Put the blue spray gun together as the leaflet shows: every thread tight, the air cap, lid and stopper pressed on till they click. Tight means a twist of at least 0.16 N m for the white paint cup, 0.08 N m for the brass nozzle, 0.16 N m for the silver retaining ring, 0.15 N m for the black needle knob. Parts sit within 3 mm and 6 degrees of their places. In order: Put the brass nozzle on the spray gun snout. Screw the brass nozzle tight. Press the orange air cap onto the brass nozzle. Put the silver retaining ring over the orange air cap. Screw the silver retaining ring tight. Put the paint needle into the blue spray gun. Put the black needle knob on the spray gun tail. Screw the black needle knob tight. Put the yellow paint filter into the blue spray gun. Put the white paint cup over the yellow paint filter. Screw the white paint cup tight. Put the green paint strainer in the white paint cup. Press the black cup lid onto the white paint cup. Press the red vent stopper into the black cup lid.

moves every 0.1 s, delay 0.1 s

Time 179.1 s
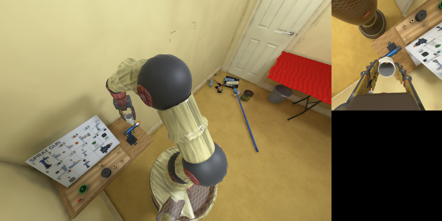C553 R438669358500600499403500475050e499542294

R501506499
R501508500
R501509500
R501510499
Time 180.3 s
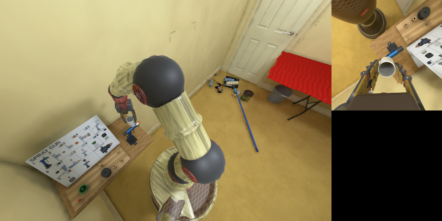C553 R438677358500600499403500475050e496544298

R501501500500548500500
R501501500500556500500
R501501500499557500500
R502501500499557500500
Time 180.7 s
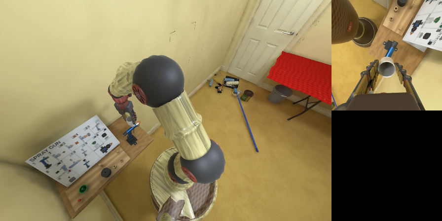C553 R438677358500600499405500531050e496544298

R502501500500557500500
R502501500500557500500
R502501500500557500500
R502500499500557500500
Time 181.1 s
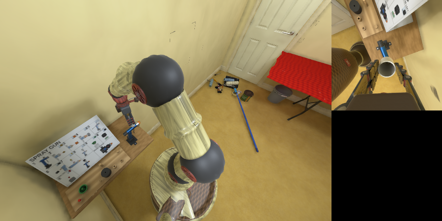C553 R438677358500600499461501592050e496544298

R502500499499557501500
R502500499499557501500
R502499499499556500500
R502499499499556500500
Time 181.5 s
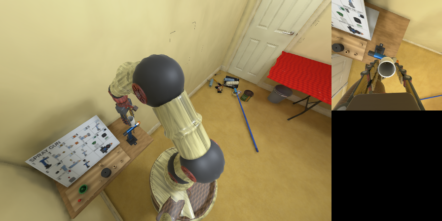C553 R438677358500600500544500590050e496544298

R502499499499557500500
R502499499499557500500
R502498499499556501500
R502498498499556501500
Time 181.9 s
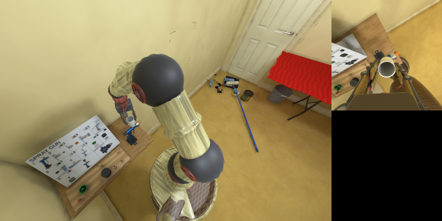C553 R438677358501600500597500525050e496544298

R502498498499556501500
R501498498500556501500
R501498498500556501500
R501498498500556501500
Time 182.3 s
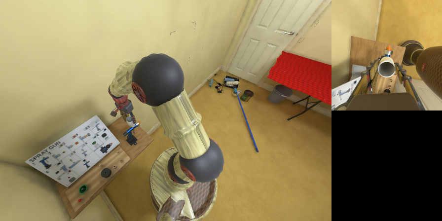C553 R439677357501600500583499444050e496543297

R501498499500556501500
R501498499500557501500
R501497499500557501500
R501496499500556500500
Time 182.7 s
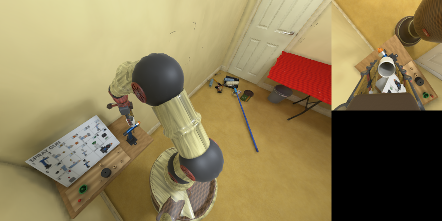C553 R439677357500600499511499401050e496543298

R501496499500552500500
R501495499500532500500
R501495499500511500500
Re500508500
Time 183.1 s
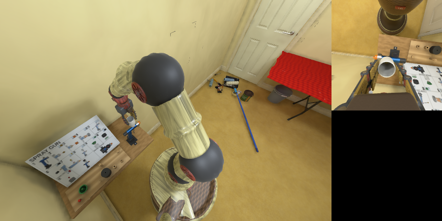C553 R439677357500600499445500417050e497543297

Re500508500
hold
hold
R501495499500500500512
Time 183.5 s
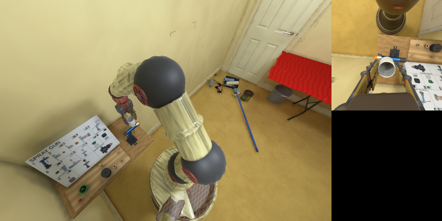C553 R439677357500600499443500418050e497544297

hold
hold
hold
hold
hold
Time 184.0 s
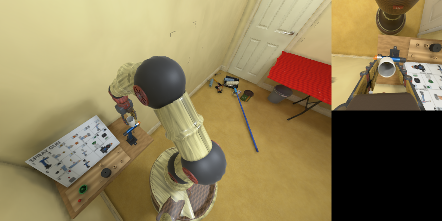C553 R439676357500600499443500418055e497544296

R500500501500496500500
R500501501500476500500
R501502500500456500500
R501500500500447501500
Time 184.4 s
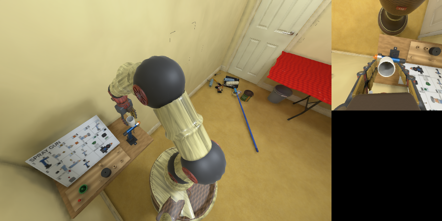C553 R438677357501600499456500410062e497544297

R501499500500445501500
R502498500500445500500
R502499499500445500500
R501498500500445500500
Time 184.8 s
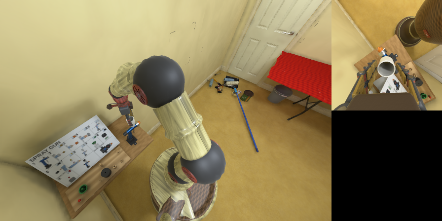C553 R438677357500600499536499407062e496544297

R501498500500445500500
R501498500500445500500
R501499500501445501500
R501499500501445501500
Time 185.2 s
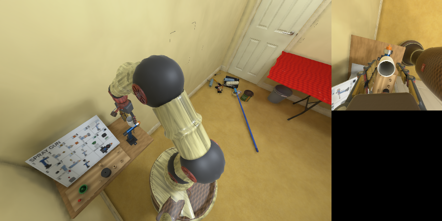C553 R438677357501600499593499464062e496544298

R502498500500445500500
R502498500500445500500
R501499500500445500500
R501499500501445500500
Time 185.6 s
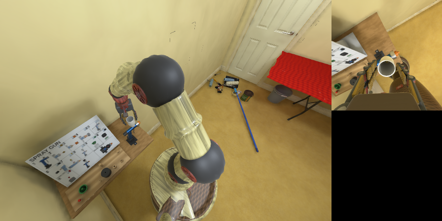C553 R438677357500600499589501546062e496544298

R501498500501446500500
R501498500500446500500
R501499499500445500500
R501499500500445500500
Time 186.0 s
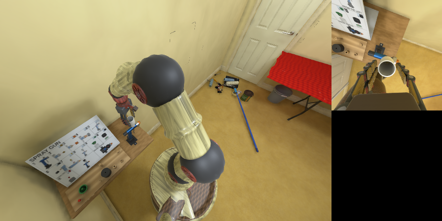C553 R438677358500600499526501597062e496544298

R501498500500445500500
R501498500500445500500
R501499499501445501500
R501499499501445501500
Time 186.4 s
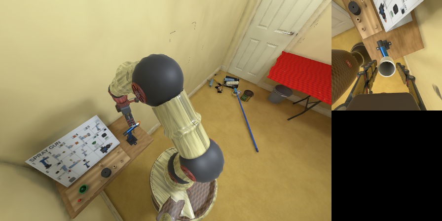C553 R438677358501600499445501584062e496544298

R502499499500445500500
R502499500500445500500
R501499500500445500500
R501498499500446500500
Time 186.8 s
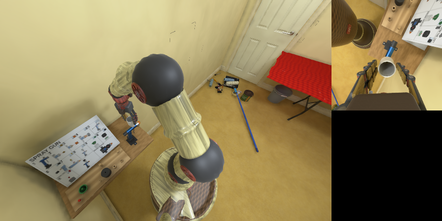C553 R438677358500600499401500515062e496544298

R501498499500449500500
R501499499500468501500
R501499500
R502498500500499500500
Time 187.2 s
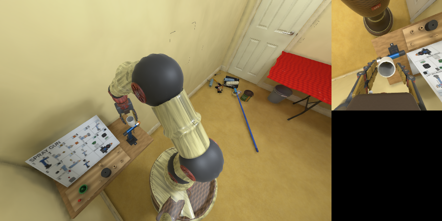C553 R438677357500600499414500449062e496544298

hold
R501499500500500500482
Re501506498
hold
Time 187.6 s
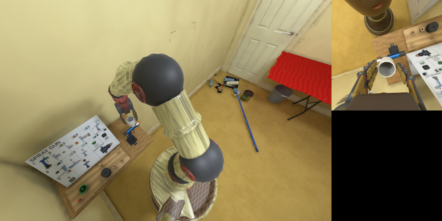C553 R438677357500600499415500448062e496544298

hold
hold
hold
hold
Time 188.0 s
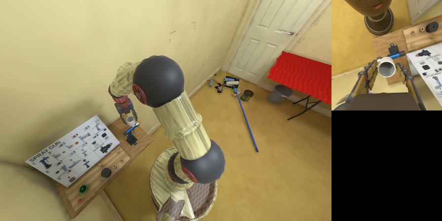C553 R438677357500600499415500448056e496544298

hold
hold
hold
R501498500500504500490
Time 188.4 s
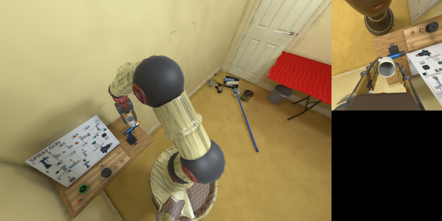C553 R438677357500600499415500448051e496544298

R501498500500523500500
R501499500500544500500
R501499500500554500500
R501499500500555500500
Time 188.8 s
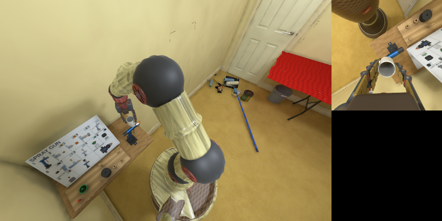C553 R438677357500600499402500480050e496544298

R501499500500555500500
R501499500500555500500
R502499500500555500500
R502499500499555500500
